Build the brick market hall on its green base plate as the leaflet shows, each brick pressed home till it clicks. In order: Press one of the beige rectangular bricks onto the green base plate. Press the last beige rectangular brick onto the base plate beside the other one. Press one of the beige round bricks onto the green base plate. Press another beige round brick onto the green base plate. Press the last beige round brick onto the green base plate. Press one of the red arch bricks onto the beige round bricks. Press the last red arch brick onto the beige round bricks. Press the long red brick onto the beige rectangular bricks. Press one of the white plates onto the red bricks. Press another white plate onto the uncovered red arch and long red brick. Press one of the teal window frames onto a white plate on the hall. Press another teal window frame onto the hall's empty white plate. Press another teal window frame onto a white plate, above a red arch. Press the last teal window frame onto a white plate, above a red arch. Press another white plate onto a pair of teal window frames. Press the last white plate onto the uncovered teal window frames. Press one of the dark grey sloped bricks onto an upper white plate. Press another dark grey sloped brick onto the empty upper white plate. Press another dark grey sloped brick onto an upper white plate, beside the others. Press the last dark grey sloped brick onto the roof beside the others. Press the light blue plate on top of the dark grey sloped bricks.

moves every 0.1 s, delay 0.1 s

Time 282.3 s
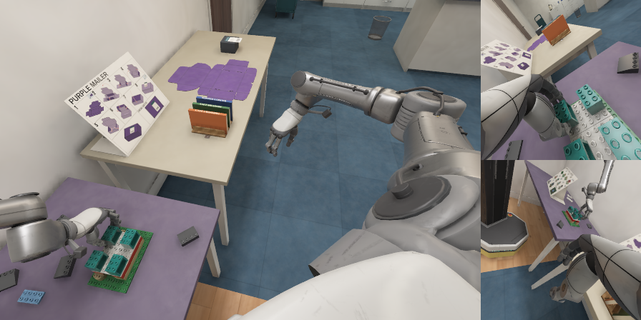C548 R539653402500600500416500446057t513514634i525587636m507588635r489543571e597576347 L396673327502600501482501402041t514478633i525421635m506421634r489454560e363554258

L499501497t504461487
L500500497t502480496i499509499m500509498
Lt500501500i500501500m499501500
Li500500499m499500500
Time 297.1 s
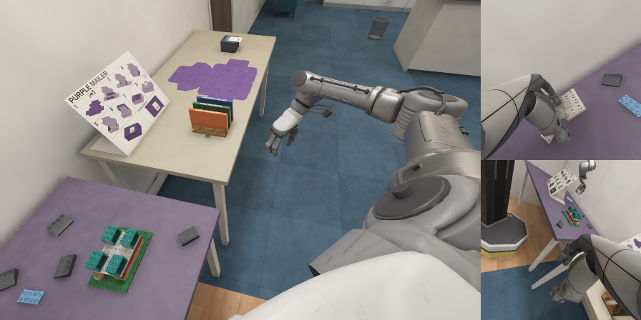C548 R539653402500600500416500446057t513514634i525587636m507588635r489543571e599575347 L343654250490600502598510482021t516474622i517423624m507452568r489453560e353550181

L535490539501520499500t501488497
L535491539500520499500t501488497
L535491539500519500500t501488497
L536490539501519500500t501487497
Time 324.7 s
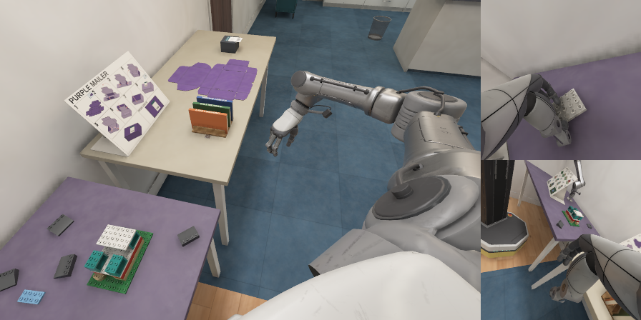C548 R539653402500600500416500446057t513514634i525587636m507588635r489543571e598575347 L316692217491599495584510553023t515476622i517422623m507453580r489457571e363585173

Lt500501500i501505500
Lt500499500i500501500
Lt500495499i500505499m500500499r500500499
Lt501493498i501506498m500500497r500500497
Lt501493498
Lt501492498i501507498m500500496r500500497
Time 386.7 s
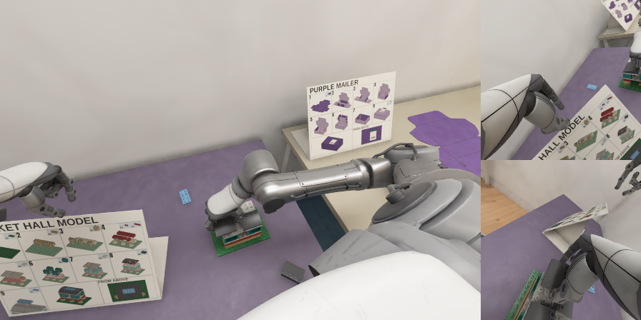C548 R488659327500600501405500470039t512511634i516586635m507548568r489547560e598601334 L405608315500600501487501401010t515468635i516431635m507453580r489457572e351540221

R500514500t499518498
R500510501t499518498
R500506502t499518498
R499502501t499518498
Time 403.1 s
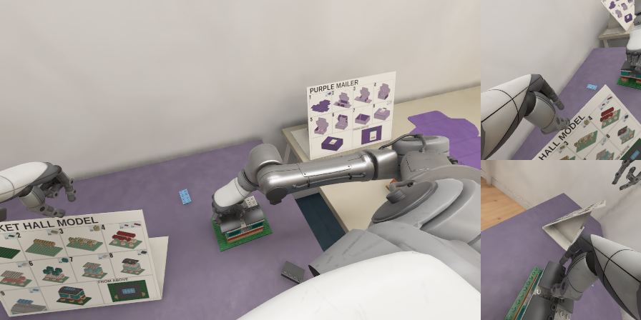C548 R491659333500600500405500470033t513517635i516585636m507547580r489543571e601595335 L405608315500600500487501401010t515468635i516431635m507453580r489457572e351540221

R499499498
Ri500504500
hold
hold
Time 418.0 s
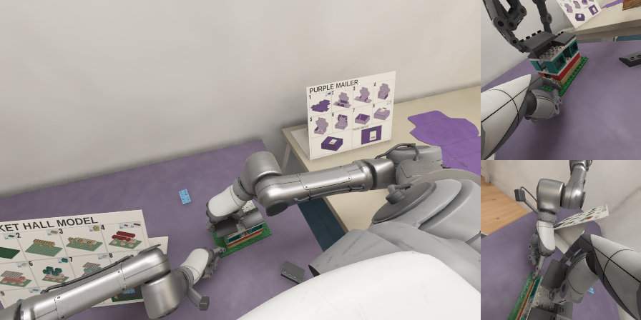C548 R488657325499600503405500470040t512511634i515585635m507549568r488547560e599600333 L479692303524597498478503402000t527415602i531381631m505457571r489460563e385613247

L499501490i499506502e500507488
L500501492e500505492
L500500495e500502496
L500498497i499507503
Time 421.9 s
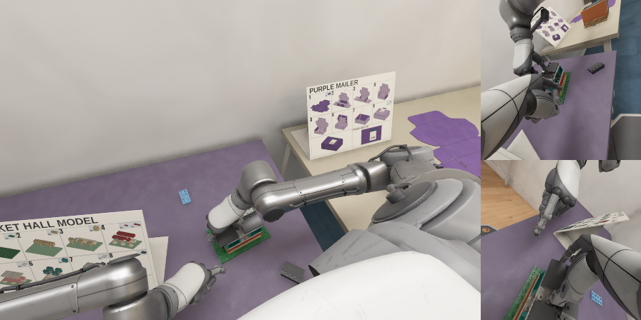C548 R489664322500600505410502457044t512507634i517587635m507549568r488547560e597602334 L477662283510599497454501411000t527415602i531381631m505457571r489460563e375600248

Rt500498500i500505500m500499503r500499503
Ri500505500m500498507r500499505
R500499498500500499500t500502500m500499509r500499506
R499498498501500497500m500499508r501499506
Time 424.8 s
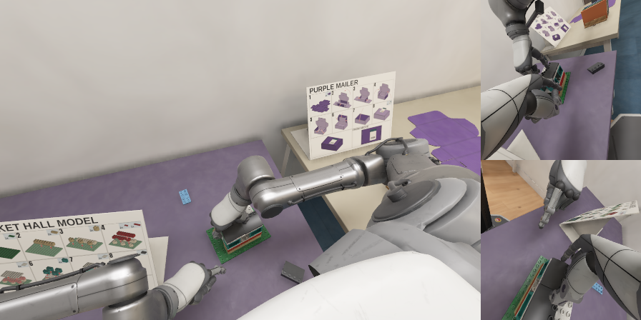C548 R494663325514598512411518457046t512508634i516594635m507547580r490543571e595599337 L477662283510599497454501411000t527415602i531381631m505457571r489460563e375600248

R500494499i500498500
R499491499499500502500t501504500i501495500
R499490499497500504500t501507500i500492500
R499494498494500506500t501510500i500490500
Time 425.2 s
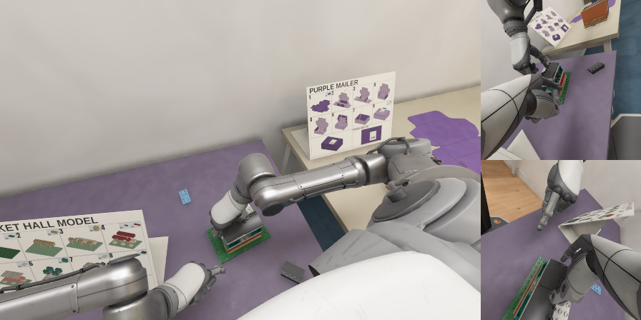C548 R494660325512599511411515457043t512509634i516591635m507547580r490543571e595599337 L477662283510599497454501411000t527415602i531381631m505457571r489460563e375600248

R499497497493500508500t502510500i500489500
R499499498494500508500t501509500i500489500
R499499498495500506500t501507500i500488500
Rt501507500i500488500
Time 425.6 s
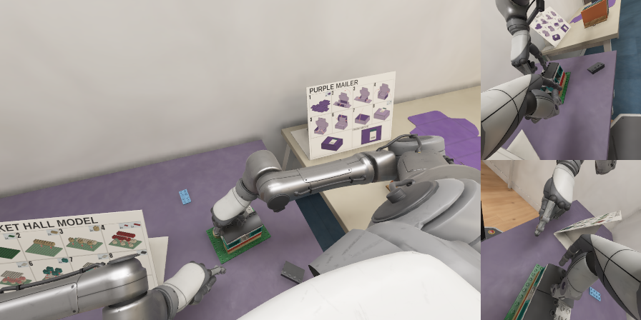C548 R493659324501600502410502456025t514521634i516578635m507547580r490543571e599596336 L477662283510599497454501411000t527415602i531381631m505457571r489460563e375600248

Rt501508500i500489500
Rt501509500i500495500
Rt501510500i500497500
Rt500507498i501490497m500500499r500500499
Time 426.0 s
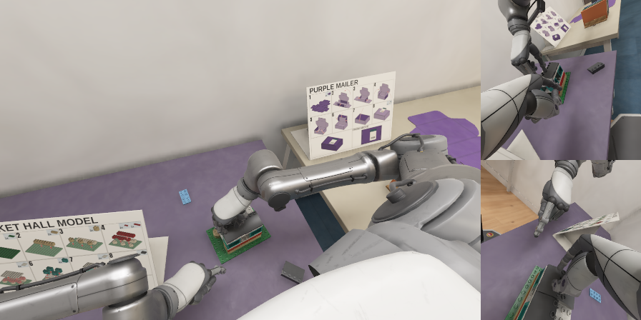C548 R493659324500600500410500456010t515530634i516567636m507547580r489543571e600595336 L477662283510599497454501411000t527415602i531381631m505457571r489460563e375600248

Rt500499500i500499500m500500501r499500500
Rt500499500
Rt500501500i500501500m500500501
Rt501513497i502488496m500500497r500500498
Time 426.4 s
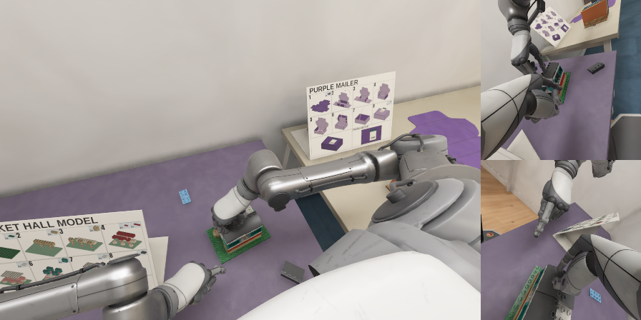C548 R493659324500600500410500456007t516533634i517565635m507547580r489543571e600595336 L477662283510599497454501411000t527415602i531381631m505457571r489460563e375600248

Rt500501500i500501500m500501500r501500500
Rt500501500i500501500
Rt499495502i499509502m500500502
Ri499504501
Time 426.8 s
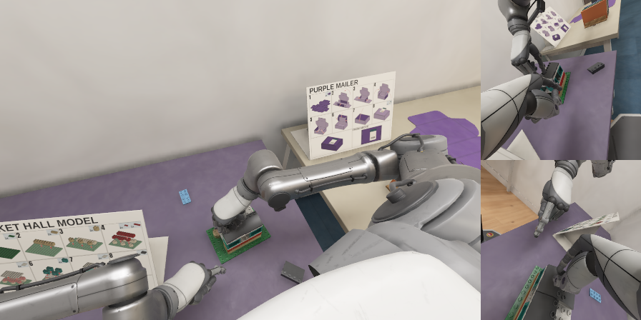C548 R493659324500600500410500456002t516537633i517562634m507548580r489543571e600595336 L477662283510599497454501411000t527415602i531381631m505457571r489460563e375600248

hold
R500502499
R500505498
R500507498
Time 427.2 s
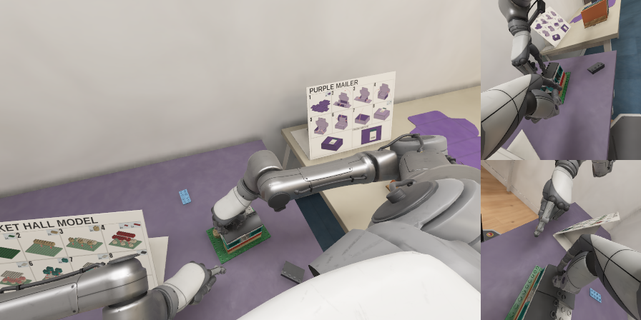C548 R493660324500600500410500456005t516535634i517565635m507547581r490543571e600595336 L477662283510599497454501411000t527415602i531381631m505457571r489460563e375600248

R500509499
R500511499
R500514499
R501516500t500501500
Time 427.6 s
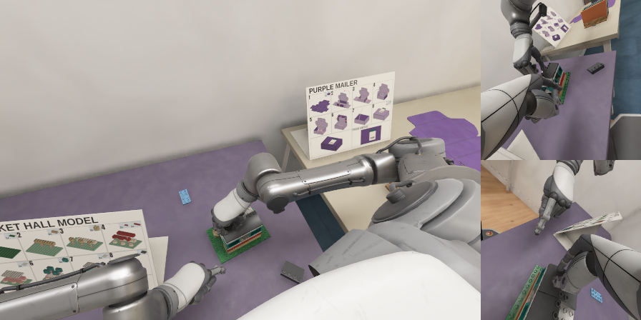C548 R492662325500600501410500456005t516534634i517564635m507547581r490543571e599597336 L477662283510599497454502411000t527415602i531381631m505457571r489460563e374600248

R501516500i499502501
R501515500i500501500
Rt500506499i500497499m500500498r500500499
Rt501510498i501493498m500500496r500500497
Rt501513497i502489497
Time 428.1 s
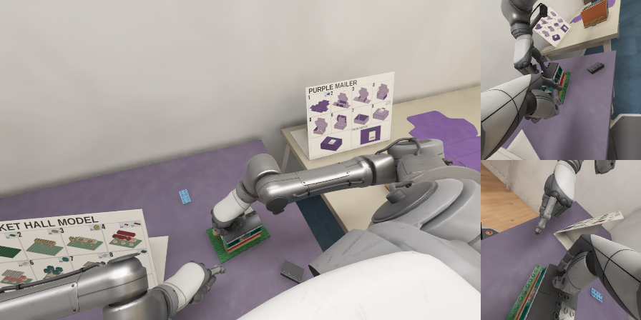C548 R492662325500600502410501456005t516534634i517564635m507547580r490543571e599598336 L477662284510599497454502411000t527415602i531381631m505457571r489460563e374600249

Rt501514497i502490497m500500496r500500497
Rt501512497i501495498m500500497r500500497
Rt499494503i498511503m500500502r500500503
Rt498491503m500499504
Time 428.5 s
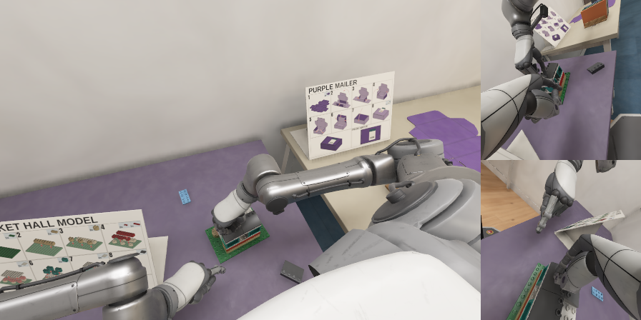C548 R492663325500600502410501457000t518543631i519555632m507547575r490543567e599598336 L477662283510599497454501411000t527415602i531381631m505457571r489460563e374600249

Rt498489504
R500511500t497485504i498513503m500500502
R500509500t497484504i498514503
R500506501t497483504i498515503
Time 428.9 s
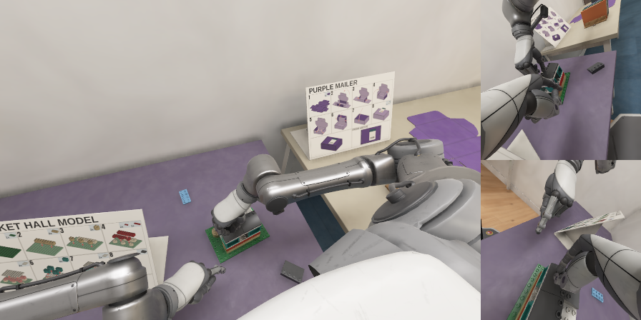C548 R492663325500600501410500456000t517541632i518560634m507546579r490543571e599598336 L477662284510599497454502411000t527415602i531381631m505457571r489460563e374600249

R501500501t497482503i498514502
R502492501t497481503i498513502
R501483500i498508501
R501478498t500501500i500497500
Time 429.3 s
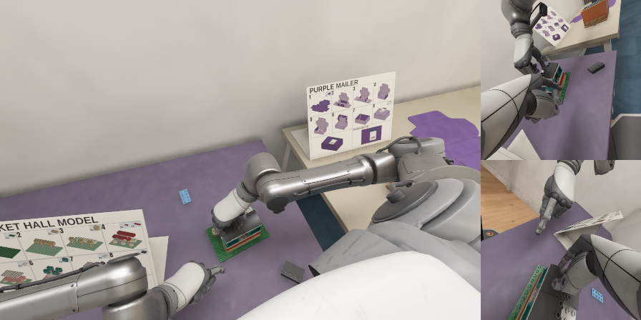C548 R492661324500600501410500456019t514525636i516574636m507547580r490543571e600596336 L477662283510599496454501411000t527415602i531381631m505457571r489460563e375600248

R500481498t502509498i501493499
R500487498t502511498
hold
Ri500498500
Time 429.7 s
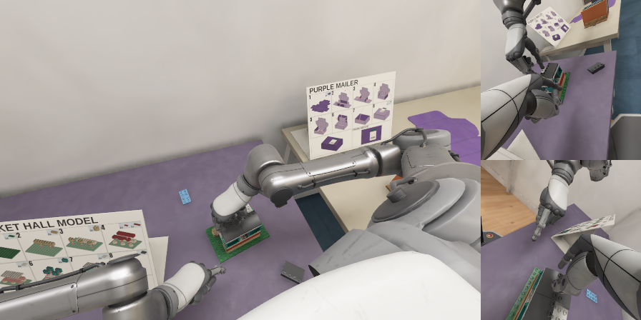C548 R493654324500600501410500456013t515529635i516571636m507547580r490543571e601592338 L477662283510599497454501411000t527415602i531381631m505457571r489460563e375600248

hold
hold
B500501498
B499504489
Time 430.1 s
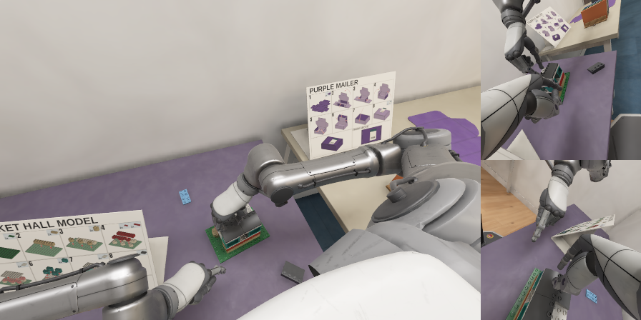C548 R493654324500600500410500456009t516532634i517569636m507547580r490543571e601592338 L477662283510599497454501411000t527415602i531381631m505457571r489460563e375600248

B497508475
B496513461
B495518449
B494522439
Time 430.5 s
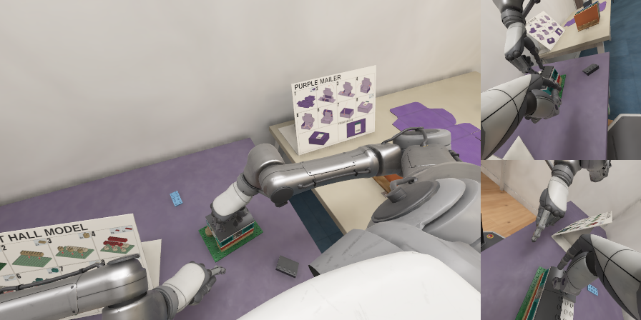C548 R492654324500600500410500456009t516532634i517569636m507547580r490543571e599592340 L477662282510599496454501411000t527415602i531381631m505457571r489460563e374600245

B493524431
B493525427
B493525427
B493525430
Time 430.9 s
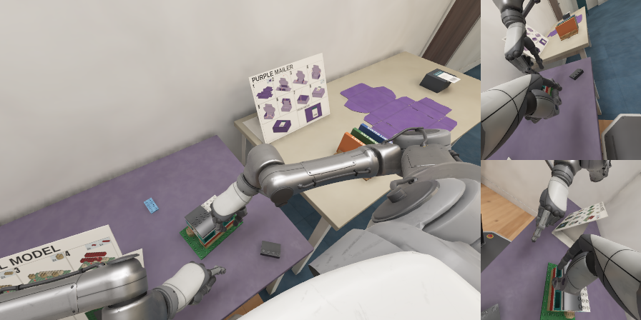C548 R493654324500600500410500456009t516532634i517569636m507547580r490543571e598592341 L477662283510599497454501411000t527415602i531381631m505457571r489460563e375600245

B494522436
R499499499 B494519444
B495515456
B497511469
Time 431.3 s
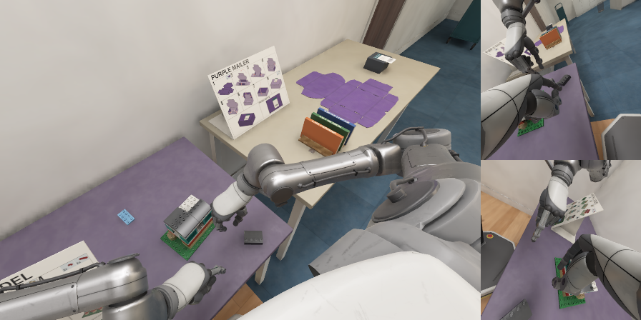C548 R493654324500600500410500456009t516532634i517569636m507547580r490543571e599592340 L477662283510599497454501411000t527415602i531381631m505457571r489460563e375600246

B499505484
hold
hold
hold
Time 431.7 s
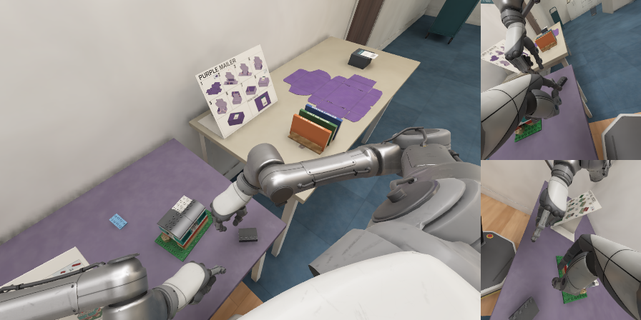C548 R492654324500600500410500456009t516532634i517569636m507547580r490543571e601592338 L477662283510599497454501411000t527415602i531381631m505457571r489460563e375600248

hold
hold
hold
hold
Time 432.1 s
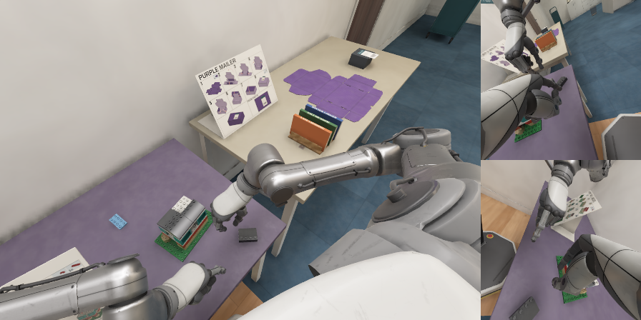C548 R492653324500600500410500456009t516532634i517569636m507547580r490543571e601592338 L477662283510599497454501411000t527415602i531381631m505457571r489460563e375600248

R500499499
R500497499
R500496499
R502499500500502500500
R506505502500505500500t500498500i500502500
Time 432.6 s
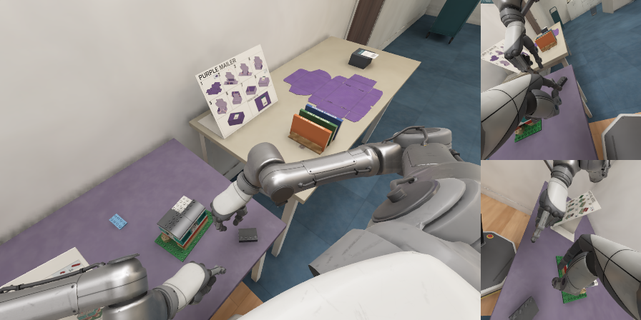C548 R493653324500600500410500456009t516532634i517569636m507547580r490543571e601592338 L477662283510599497454501411000t527415602i531381631m505457571r489460563e375600248

R511514505500508500500t499494500i500506500
R514523508500510500500t499491500i500509500
R517532509500513500500t498489500i499511500
R519538510501514500500t498489500i499511500
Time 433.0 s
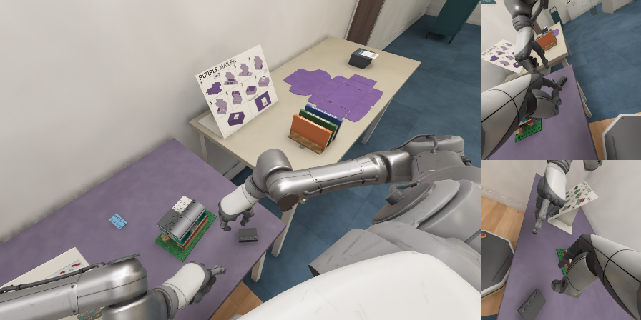C548 R497660328500600500405500468019t515526634i517576636m507547580r490543571e605593333 L477662283510599497454501411000t527415602i531381631m505457571r489460563e375600248

R518539509501515500500t498489500i499511500
R515536508501515500500t498489500i500511500
R511529505501513500500t498489500i500511500
R507521503501511500500t499491500i501509500
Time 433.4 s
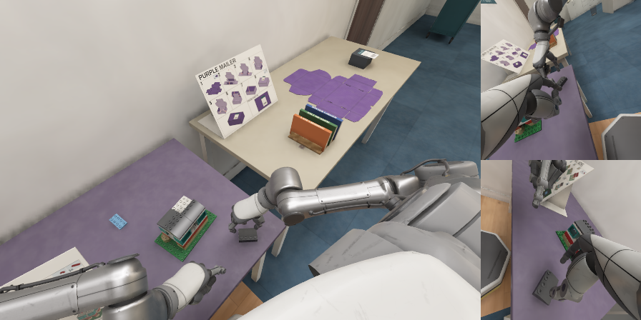C548 R505677332500600499401500490039t512513634i516589636m507547580r490543571e611600321 L477662283510599497454501411000t527415602i531381631m505457571r489460563e374600248

R503513501501508500500
R501507499501504500500
R500502499500502500500
hold
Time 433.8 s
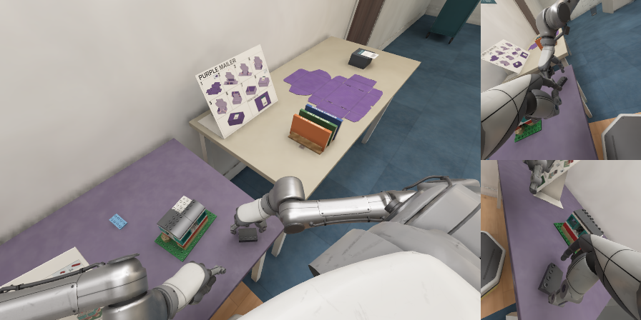C548 R506682332500600500400500499050t511505634i517596636m507547580r490543571e612606314 L477662283510599497454501411000t527415602i531381631m505457571r489460563e374600248

hold
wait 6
R499502498501500500500
R499506498
R499512498
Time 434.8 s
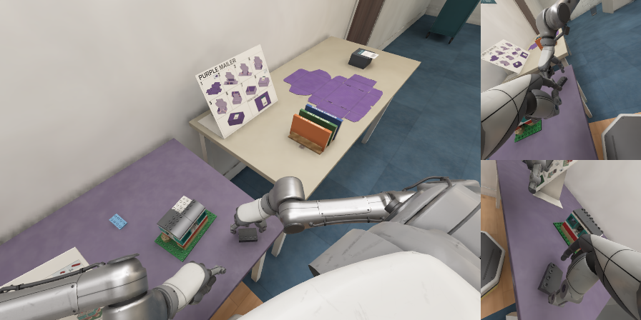C548 R506682332500600500400500500050t511505634i517596636m507547580r490543571e612606313 L477662283510599497454501411000t527415602i531381631m505457571r489460563e374600248

R499515498
R499513498
R500509499
hold
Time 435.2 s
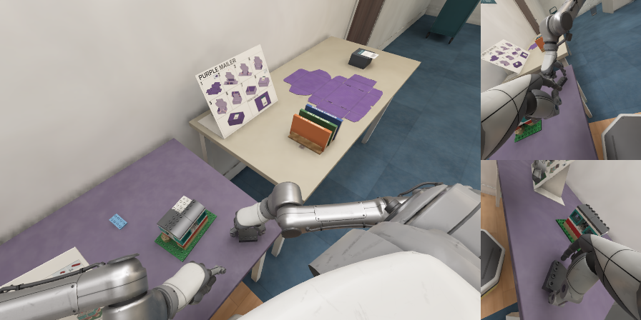C548 R506688332500600500400500500050t511505634i517596636m507547580r490543571e610609312 L477662283510599497454501411000t527415602i531381631m505457571r489460563e375600248

hold
Ri500499500
Rt501503500i500496500
hold
Rt501503500i500496500
Rt501504500i500496500
Ri500496500
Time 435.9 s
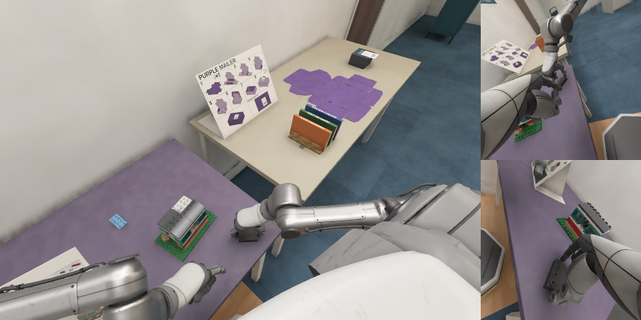C548 R506689332500600500400500500045t512508634i517593636m507547580r490543571e610610312 L477662283510599497454501411000t527415602i531381631m505457571r489460563e375600248

Rt501503500i500496500
Rt500503500i499496500
Ri499496500
Rt500502500i500497500
